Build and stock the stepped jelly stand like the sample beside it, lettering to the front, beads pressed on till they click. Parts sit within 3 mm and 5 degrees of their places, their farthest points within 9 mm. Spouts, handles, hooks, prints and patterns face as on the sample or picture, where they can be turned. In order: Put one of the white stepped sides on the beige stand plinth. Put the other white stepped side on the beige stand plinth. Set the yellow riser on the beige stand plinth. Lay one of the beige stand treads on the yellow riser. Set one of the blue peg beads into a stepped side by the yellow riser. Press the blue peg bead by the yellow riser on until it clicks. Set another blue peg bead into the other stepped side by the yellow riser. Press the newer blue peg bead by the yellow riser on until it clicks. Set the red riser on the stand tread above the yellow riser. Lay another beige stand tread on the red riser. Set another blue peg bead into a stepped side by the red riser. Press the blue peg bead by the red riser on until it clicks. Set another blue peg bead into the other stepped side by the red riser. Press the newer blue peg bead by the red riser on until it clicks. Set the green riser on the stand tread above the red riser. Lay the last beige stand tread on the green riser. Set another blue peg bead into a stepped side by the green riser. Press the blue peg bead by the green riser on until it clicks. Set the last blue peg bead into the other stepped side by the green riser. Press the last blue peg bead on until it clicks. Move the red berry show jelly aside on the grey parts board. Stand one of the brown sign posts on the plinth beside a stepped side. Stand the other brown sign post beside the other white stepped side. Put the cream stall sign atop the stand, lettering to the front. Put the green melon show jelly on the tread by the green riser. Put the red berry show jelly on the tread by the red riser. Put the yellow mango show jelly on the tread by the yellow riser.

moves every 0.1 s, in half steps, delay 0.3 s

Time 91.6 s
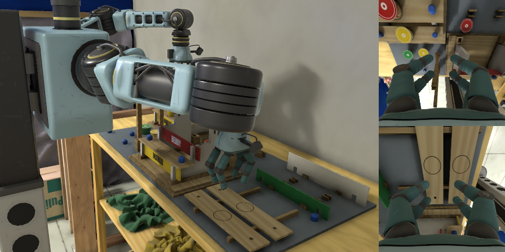C518 R535596435499600500415499447044t519470631i519530631m481530631r481469631e515525363 L497556546500600500554500416030t519523631i519477631m481477631r481523631e425506573

R502514496
hold
hold
hold
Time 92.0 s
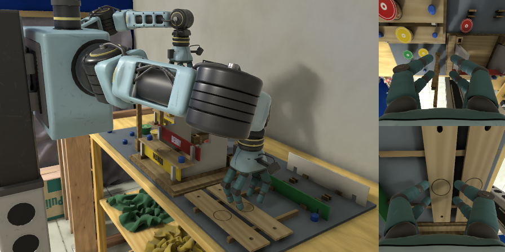C518 R541603432500600500415499447044t519470631i519530631m481530631r481469631e515526363 L497556546500600500554500416030t519523631i519477631m481477631r481523631e425506573

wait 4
R497498501
hold
hold
R499504502
R499508502
R499514502
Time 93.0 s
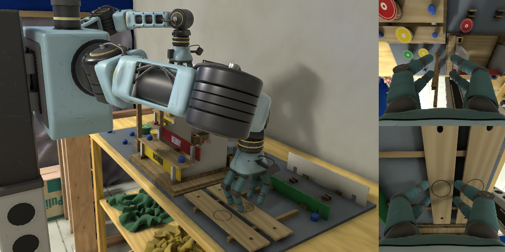C518 R541604432500600499415500447044t519470631i519530631m481530631r481469631e516526363 L497556546500600500554500416030t519523631i519477631m481477631r481523631e425506573

R497514501
hold
hold
R497500501
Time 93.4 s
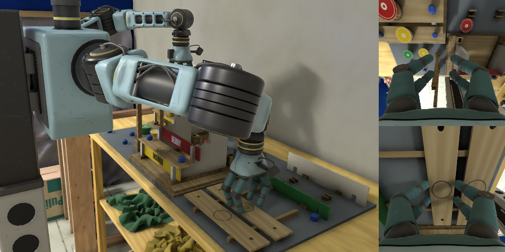C518 R541606432500600499415500447044t519470631i519530631m481530631r481469631e516526364 L497556546500600500554500416030t519523631i519477631m481477631r481523631e425506573

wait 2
Rt500504500i500495500
hold
Rt500505500
Rt500505500i500495500
Ri500495500
Rt500505500i500495500
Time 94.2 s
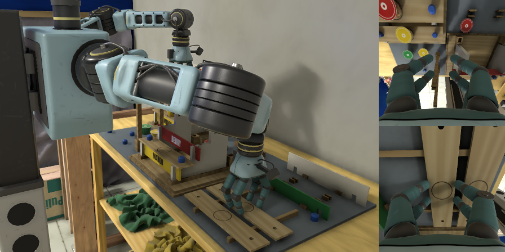C518 R541606432500600499415500447041t519472631i519529631m481531631r481469631e517526364 L497556546500600500554500416030t519523631i519477631m481477631r481523631e425506573

Rt500505500i500495500
Rt500500501i500495500
Rt500499500i500494500
Rt500499500
Rt500508498i500489497m500489498r500511498
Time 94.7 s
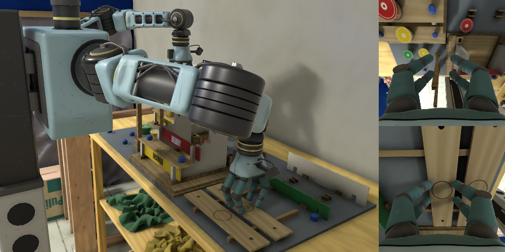C518 R541606432500600499415500447034t519476631i519526631m481531631r481469631e517526365 L497556546500600500554500416030t519523631i519477631m481477631r481523631e425506573

Rt500516495i500479492m500478494r500522494
R500500500t500522492i500470487m500470489r500530490
R498486499
R497464497r500525491
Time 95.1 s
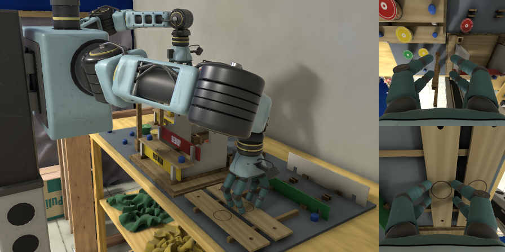C518 R541606432500600499415500447033t519475631i519525632m481525630r481475630e517526365 L497556546500600500554500416030t519523631i519477631m481477631r481523631e425506573

R494432499
R490404502
R483382510
R472374519
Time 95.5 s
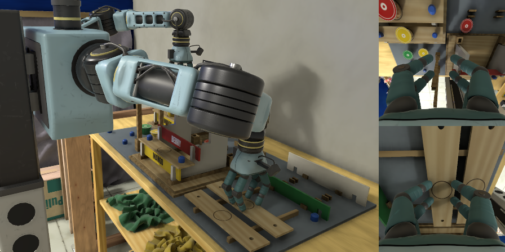C518 R541601432500600500415500447033t519475631i519525632m481525630r481475630e515526363 L497556546500600500554500416030t519523631i519477631m481477631r481523631e425506573

R452378530
R434392541
R414420554
R399446568
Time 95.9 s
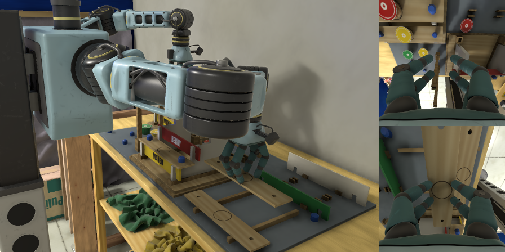C518 R537581435501600500415501447033t519475631i519525632m481525630r481475630e514524362 L497556546500600500554500416030t519523631i519477631m481477631r481523631e425506573

R394470581
R394486589
R405494601e562438620
R415496612e556436639
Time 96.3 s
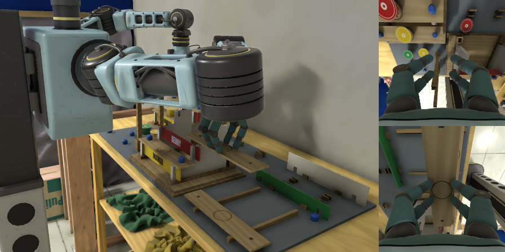C518 R522570445501600499415501447033t519475631i519525632m481525630r481475630e520517369 L497556546500600500554500416030t519523631i519477631m481477631r481523631e425506573

R432494623e545440650
R447496629
R461498636
R469502637
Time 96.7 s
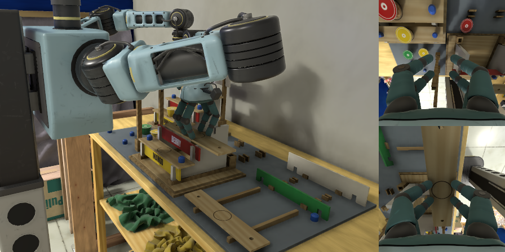C518 R508569463501600499415500447033t519475631i519525632m481525630r481475630e530507391 L497556546500600500554500416030t519523631i519477631m481477631r481523631e425506573

R478512628
R480522611
R487532577
R492534544
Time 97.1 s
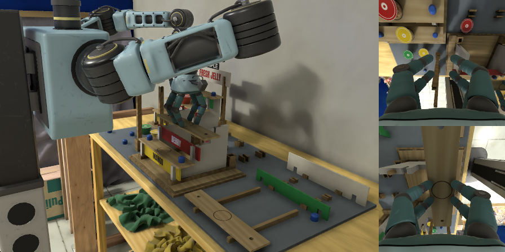C518 R502569486500600498415499447033t519475631i519525632m481525630r481475630e532503417 L497556547500600500554500416030t519523631i519477631m481477631r481523631e425506573

R497526518
R498514506
hold
hold
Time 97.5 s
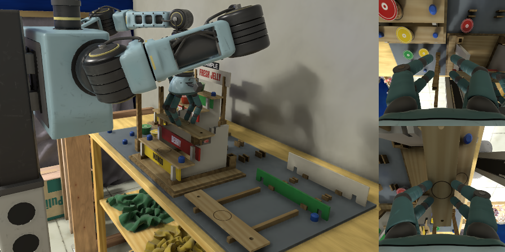C518 R501574496500600499415499447033t519475631i519525632m481525630r481475630e531505428 L497556547500600499554500416030t519523631i519477631m481477631r481523631e425506573

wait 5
R500500496
hold
hold
hold
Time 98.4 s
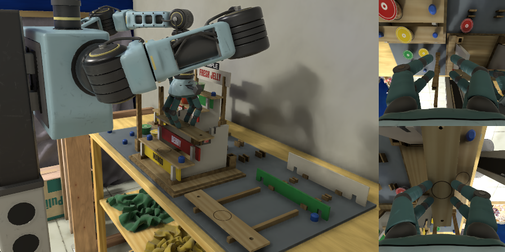C518 R501575497500600499415500447033t519475631i519525632m481525630r481475630e531505428 L497556547500600499554500416030t519523631i519477631m481477631r481523631e425506573

hold
R499502502501500498500
R499506502
R497510501502498496500
R498512499
R498514499
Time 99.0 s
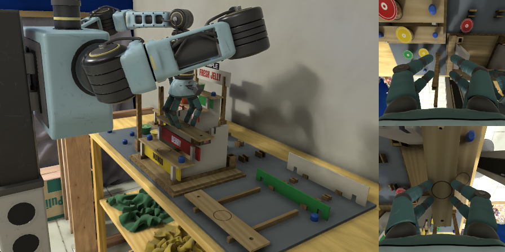C518 R501575497500600500415500447033t519475631i519525632m481525630r481475630e531506428 L497556547500600499554500416030t519523631i519477631m481477631r481523631e425506573

R499518497500500500500
R499520497
R499522497
hold
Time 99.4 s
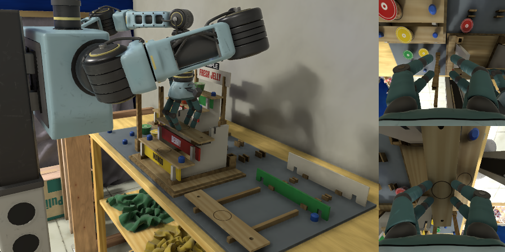C518 R501578497502600500416501446033t519475631i519525632m481525630r481475630e531506429 L497556547500600499554500416030t519523631i519477631m481477631r481523631e425506573

hold
hold
Ri500470487m500475490 L490506509t500503500i500497500m500497500r500503500
R499498497t500515495i500477491m500481494r500518494 L478514521
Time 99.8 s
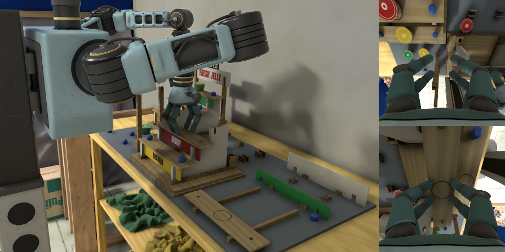C518 R501581497501600500416501446033t519475631i519525632m481525630r481475630e531508429 L497556547500600499554500416030t519523631i519477631m481477631r481523631e425506573

Rt500503499i500493498m500495499r500505499 L459528545498500504500
R498494499t500495500i500504500m500504501r500495501 L439540565498500506500
R498486499t500494500i500506500m500506501r500494501e496486500 L422552580496500509500
R501476498t500493500i500507500m500507501r500493501e497486497 L412560582493500510500
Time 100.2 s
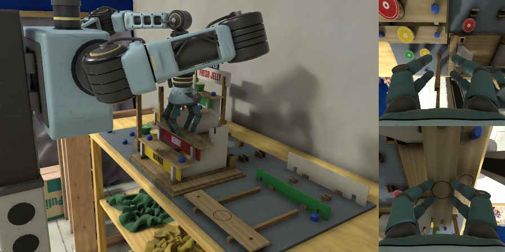C518 R501581497501600500416501446033t519475631i519525631m481525630r481475630e531508429 L494558550500600499553500415035t519526631i519474631m481475631r481526631e422508575

R509464489t500497500m500504500r500496500e499482482 L403566574493500510500
R523452477i500502500 L398572561493500512500
R543440460 L394576533494500513500
R561436444 L394576504494500515500
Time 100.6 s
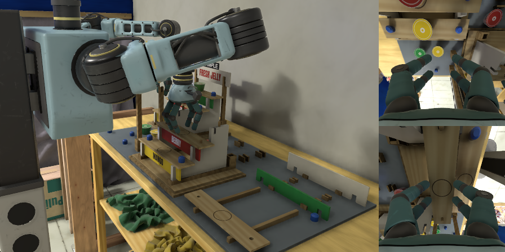C518 R501577497502600500416501446045t519469631i519530631m481531631r481469631e531505428 L480568564495600496553499415036t519526631i519474631m481474631r481526631e407514579

R575434432499500502500 L399574466494500515500
R582436426 L407570434492500514500
R578442429499500502500 L416566412493500512500
R571450435 L424566402493500510500e473516493
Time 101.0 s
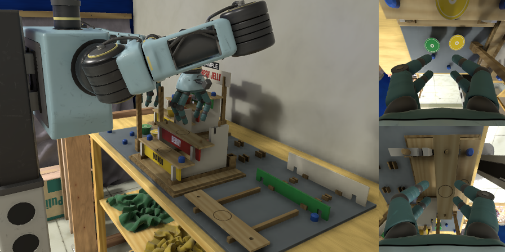C518 R510567489501600501416501446045t519469631i519531631m481531631r481469631e532503416 L462582567487599491554500416036t519526631i519474631m481474631r481526631e393521579

R554462449 L434568404493500510500
R539472465 L443570415494500508500
L461564440
L476552464497500503500
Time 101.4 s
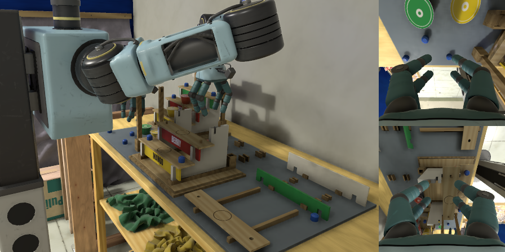C518 R522558478500600501416500446045t519469631i519531631m481531631r481469631e531503401 L448593551481597488553500415036t519526631i519474631m481474631r481526631e387524578

R501498498 L489532484
hold
hold
hold
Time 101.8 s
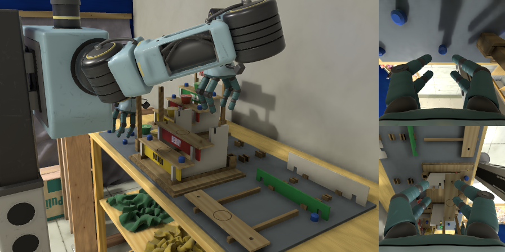C518 R525556476500600500416500446045t519469631i519531631m481531631r481469631e531503399 L443603544478597486553500415036t519526631i519474631m481474631r481526631e387527578

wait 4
L499498497
L500498496
hold
hold
hold
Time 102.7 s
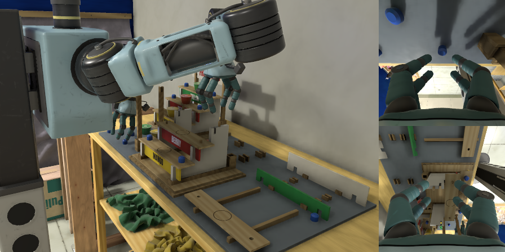C518 R525556476500600500416500446045t519469631i519531631m481531631r481469631e531503399 L443604543478597486553500416036t519526631i519474631m481474631r481526631e387527578

L498510499t500495500i500504500m500505500r500495500
L498520499
L498528499i500504500m500505500
L499528497t500495500i500504500m500505500r500495500
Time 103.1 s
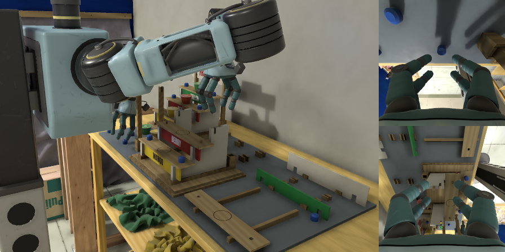C518 R525556476500600500416500446045t519469631i519531631m481531631r481469631e531503399 L443604543478597486553500415035t519525631i519474631m481475631r481526631e388527578

Lt500495500i500504500m500505500r500495500
L499510497i500504500m500505500r500495500
L498502499t500495500i500504500m500505500r500495500
Lt500495500i500504500m500505500r500495500
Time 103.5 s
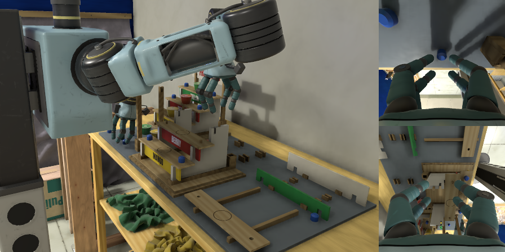C518 R525556476500600500416500446045t519469631i519531631m481531631r481469631e531503399 L443608543478596486553500415024t519519631i519479631m481481631r481520631e389528578

Li500504500m500505500r500495500
Lt500501500i500499500m500505500r500495500
Lt500501500m500505500r500495500
Lm500505500r500495500
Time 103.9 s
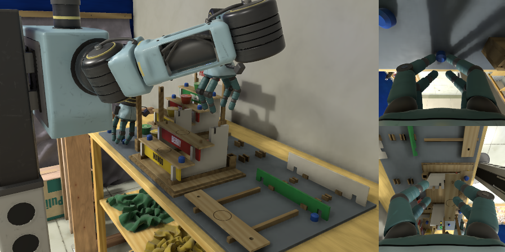C518 R525556476500600500416500446045t519469631i519531631m481531631r481469631e531503399 L443609543478597486553500416016t519514631i519482631m481486631r481514631e389528578

Lm500505500r500495500
Lm500505500r500495500
Lt500499500m500502500r500497500
Lt500495498i500507498m500506497r500494497
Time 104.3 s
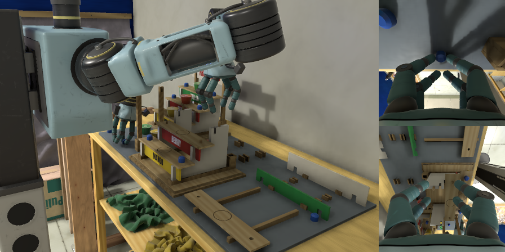C518 R525556476500600500416500446045t519469631i519531631m481531631r481469631e531503399 L443609543478597486553500416019t519515631i519481631m481492631r481509631e389528578

Lt500494500i500504501m500503500r500497500
Lt500499500i500499500m500501499r500499499
Lt500497499i500506498m500507497r500493497
L499496497t500493496i500513494m500514493r500487493
L499484497t500490495i500517493m500517491r500483491
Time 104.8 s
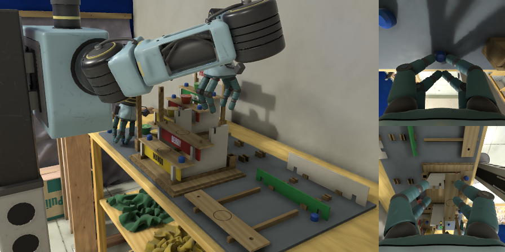C518 R525556476500600500416500446045t519469631i519531631m481531631r481469631e531503399 L443609543478597486553500416016t519513631i519481631m481493632r481507631e389528578

L501466498r500484492
L501438498
L501410498
L502386496
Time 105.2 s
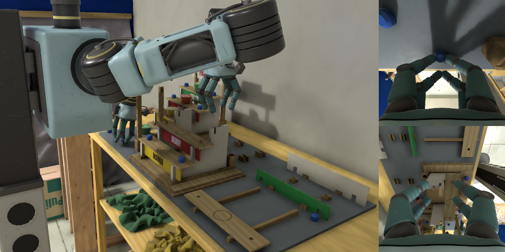C518 R525556476500600500416500446045t519469631i519531631m481531631r481469631e531503399 L443607543478597486553500415014t519512630i519483630m481495631r481506631e388528578

L502372494
L506366492
L511364490e513462501
L516366487e527456503
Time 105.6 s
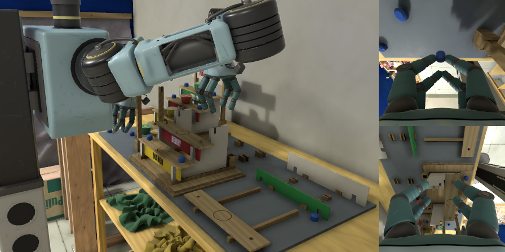C518 R525556476500600500416500446045t519469631i519531631m481531631r481469631e531503399 L444592543479597486554500416014t519512630i519482630m481495631r481506631e385524577

L522366483e540452504
L530370476e553446503
L539378469e567440501
L552400459
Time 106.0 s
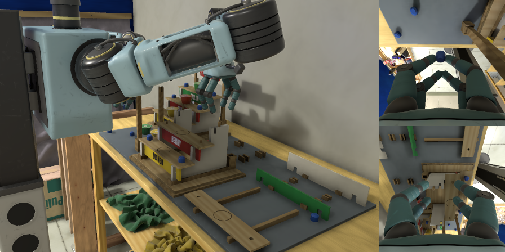C518 R525556476500600500416500446045t519469631i519531631m481531631r481469631e531503400 L446569542479597486554500416014t519512630i519482630m481495631r481506631e387518578

L564426453
L576464445
R499500497 L585498439
L591530435
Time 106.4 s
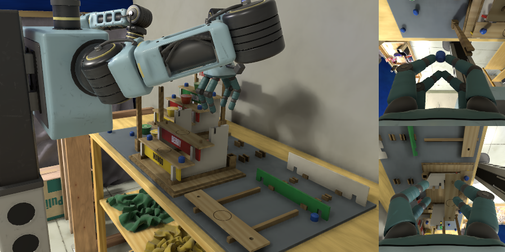C518 R525556476501600500416500446045t519469631i519531631m481531631r481469631e531503400 L453550537478597486553500415014t519512630i519482630m481495631r481506631e399508578

L595552432e614488473
L591572435
L583586440
L564596451
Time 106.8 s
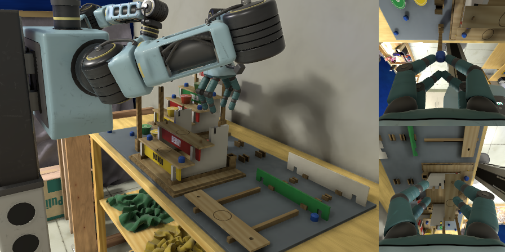C518 R525556476501600500416500446045t519469631i519531631m481531631r481469631e531503399 L468549527477596486553500415014t519512630i519483630m481495631r481506631e418504575

L547598466
L526584481
L511564490
L502538496
